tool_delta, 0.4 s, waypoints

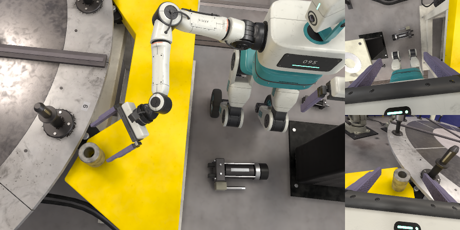R -230 982 242, -79 48 -37, -46 -7 89, 128. L 483 803 300, 0 100 0, -99 0 10, 128. Camera 1172, 2 94 33, 100 -2 0

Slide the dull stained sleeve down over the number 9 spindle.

R457503608491516514500 L500500500500500500500
